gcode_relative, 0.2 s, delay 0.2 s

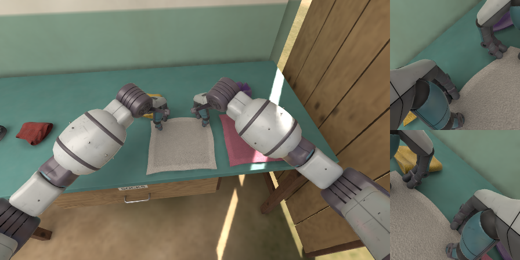R 736 -95 823, -2 -1 -100, 97 24 -2, 30, tips 21 33 153, 30 83 155, 6 83 154. L 735 83 822, -3 0 -100, -97 24 2, 30, tips 22 -33 153, 30 -83 154, 6 -84 154. Base. Head -6 52. Camera 183 -8 1451, 62 -6 -78, -10 -99 0

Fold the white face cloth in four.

T1 G91 G1 X-2.7 Y0.5 Z0.4 A0.0 B0.0 C0.0 S16.3
T1 M100 (thumb) -0.1 3.1 0.1
T1 M100 (index) 0.0 -2.8 0.0
T1 M100 (middle) 0.0 -3.0 0.0
T2 G91 G1 X-2.5 Y-0.4 Z0.1 A0.0 B0.0 C0.0 S15.9
T2 M100 (thumb) -0.1 -3.9 0.1
T2 M100 (index) -0.1 2.9 0.0
T2 M100 (middle) 0.1 2.5 0.9
